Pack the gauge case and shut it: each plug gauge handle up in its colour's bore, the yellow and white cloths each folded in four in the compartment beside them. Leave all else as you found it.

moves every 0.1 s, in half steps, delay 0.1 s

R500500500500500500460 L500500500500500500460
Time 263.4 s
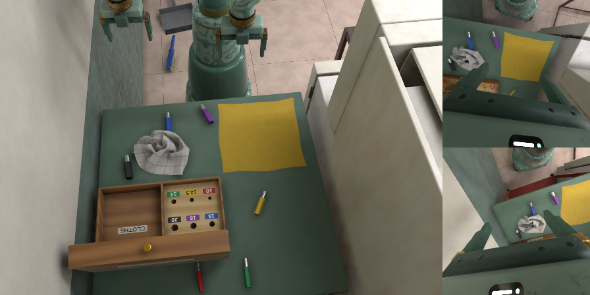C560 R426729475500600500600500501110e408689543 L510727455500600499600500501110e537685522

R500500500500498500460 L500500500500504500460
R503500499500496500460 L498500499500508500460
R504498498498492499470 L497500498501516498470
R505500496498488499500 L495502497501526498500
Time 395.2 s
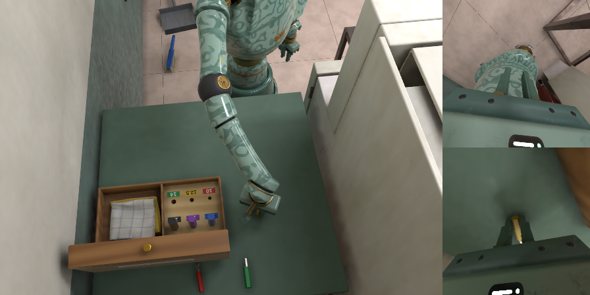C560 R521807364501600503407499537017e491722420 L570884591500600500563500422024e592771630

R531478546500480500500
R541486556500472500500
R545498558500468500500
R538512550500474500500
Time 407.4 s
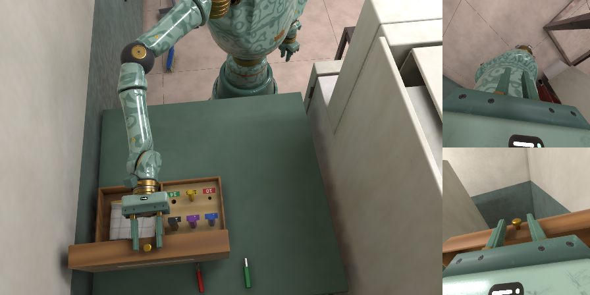C560 R449742317510513401401500490045e439711439 L570884591500600500563500422024e592771630

R500500500500500500460
R500498500500500500460
R502498501500500500481
hold
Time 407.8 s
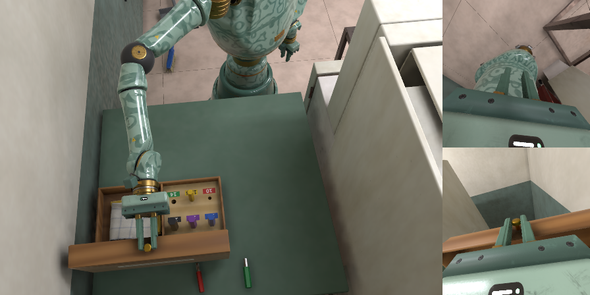C560 R449742317510513401401500490019e439711439 L570884591500600500563500422024e592771630

hold
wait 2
R499496513
R498492527500502500500
R496490544e461490535
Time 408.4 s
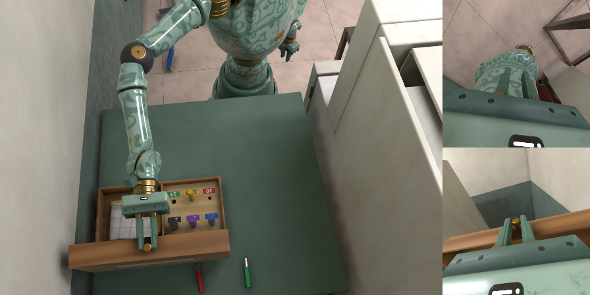C560 R449741317510513401401500490019e438711439 L570884591500600500563500422024e592771630

R494490559502502501500e455482550
R491494576504500500500e449474561
R491500587506498501500e449468568
R489508595508500502500e453466574
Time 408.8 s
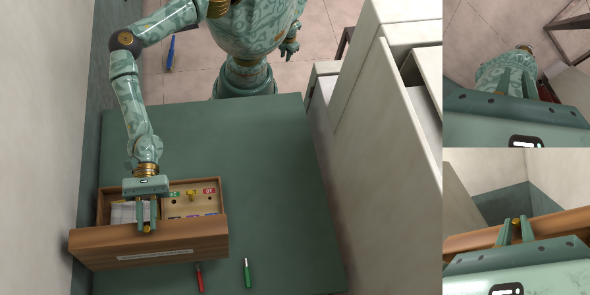C560 R448739330509513401400500491020e429707449 L570884591500600500563500422024e592771630

R488516597509500501500
R489526595509498501500
R488534592
R489544588506500501500
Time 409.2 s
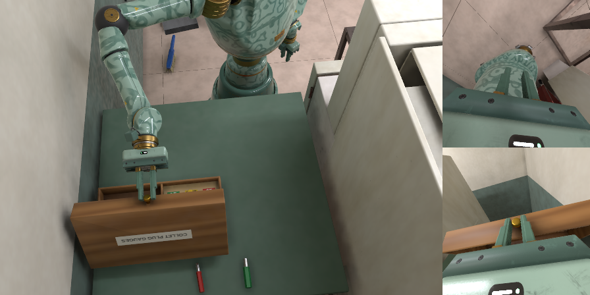C560 R447742351509518402400500491020e419701465 L570884591500600500563500422024e592771630

R489552584509500501500
R490560577509500501500
R490566573506500501500
R491572564506500501500e489532540
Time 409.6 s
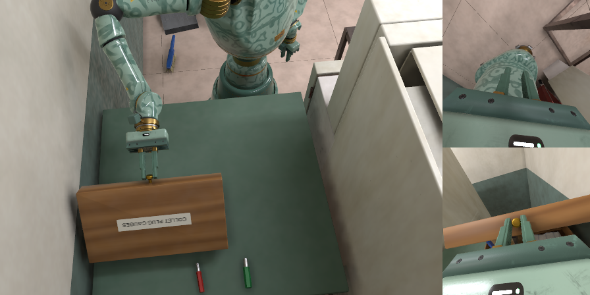C560 R445752370509522403400500491020e415701478 L570884591500600500563500422024e592771630

R491572555506500501500
R492574546506500501500
R492572537506500501500
R495568529
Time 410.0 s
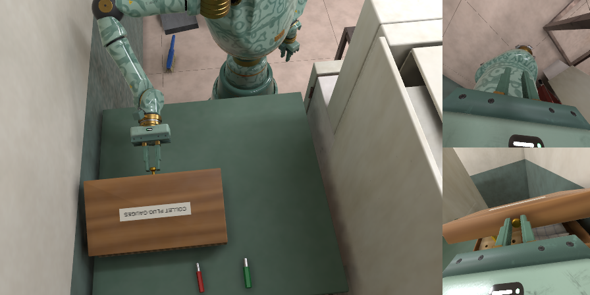C560 R444768383509526404400500490020e413709485 L570884591500600500563500422024e592771630

R494562522504502500500
R496554514
R497542510503500502500
R497532505
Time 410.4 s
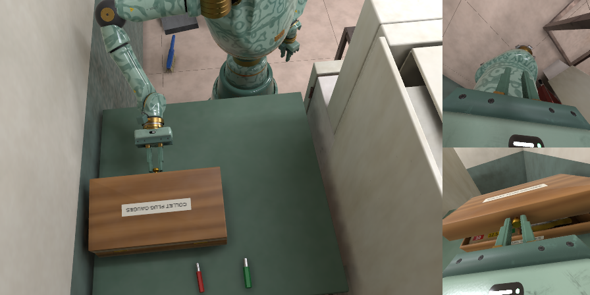C560 R443781388509529405400500491020e413716485 L570884591500600500563500422024e592771630

R496524502502500501500
R497518501
R497512501
R497508501
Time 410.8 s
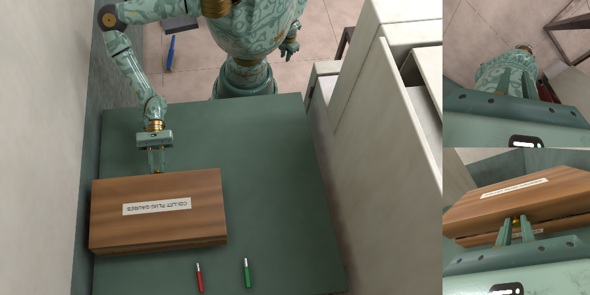C560 R443787390509530405400500490019e414719484 L570884591500600500563500422024e592771630

R497506498
R497506498
R497504498502500501500
R497504498
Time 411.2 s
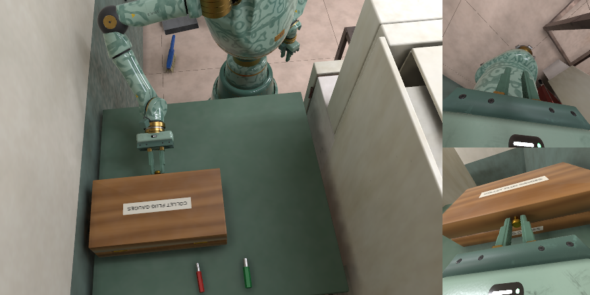C560 R443789390509530405400500490019e414720484 L570884591500600500563500422024e592771630

R497506498
R497508498
hold
hold
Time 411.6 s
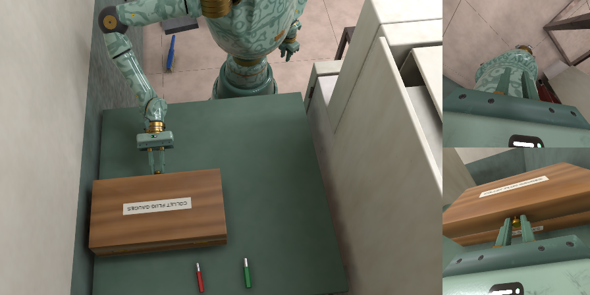C560 R443789390509530405400500490019e414720484 L570884592500600500563500422024e592771630

R496510500503502499519
hold
hold
hold
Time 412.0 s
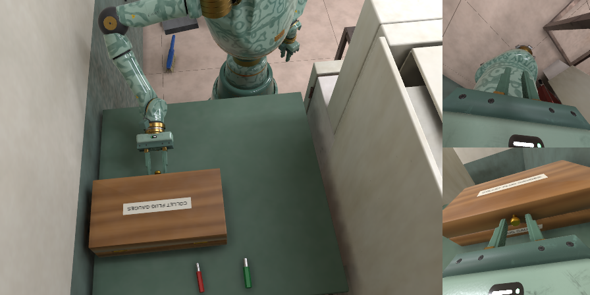C560 R442790390508531405400500491038e414721484 L570884591500600500563500422024e592771630

R501498503
R499492509
R498484520
R496470539
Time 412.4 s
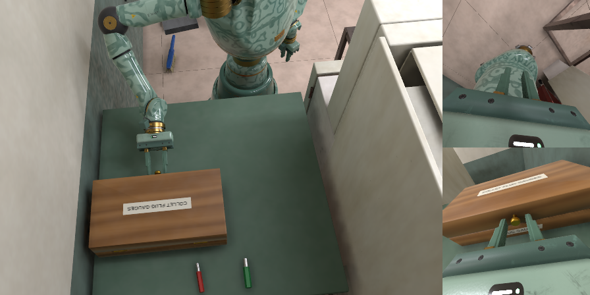C560 R443790391508531405400500491038e414720484 L570884591500600500563500422024e592771630

R495458557
R494452570500498500500e494430538
R493454572e499412518
R495464557e503428506
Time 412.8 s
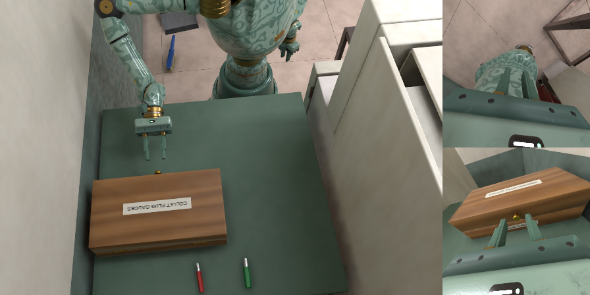C560 R441781402508532405400500491038e412709493 L570884591500600500563500422024e592771630

R497476537e504454500
R499488518e503478499
Re501494498
R500500500
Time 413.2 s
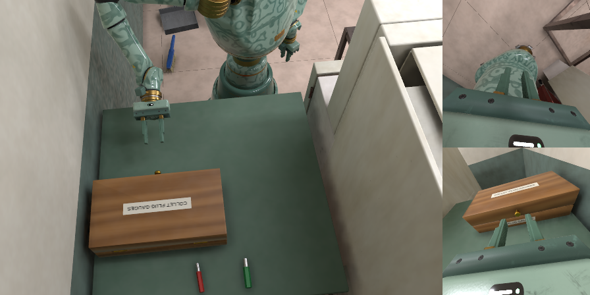C560 R441776411509532406400500491038e413698494 L570884591500600500563500422024e592771630

hold
R503498499
R510494494502500501500e503490483
R521486484504500500500e506482473
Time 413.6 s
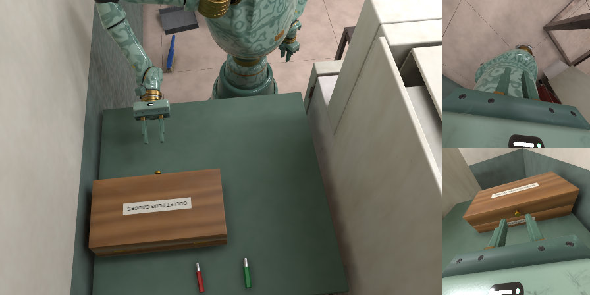C560 R441775411509531405400500491038e413698494 L570884591500600500563500422024e592771630

R536474465509502501500e508474466
R551462451511502502500e514468452
R564456445513502501500
R568454442513502501500
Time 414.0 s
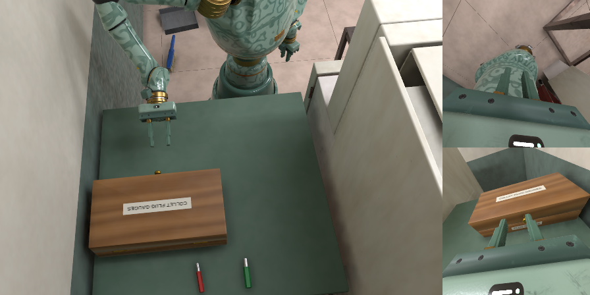C560 R448770404508536407400500491038e415692486 L570884591500600500563500422024e592771630

R571454441513502501500
R569454440515502502500
R569452440516502500500
R569450440514502499500
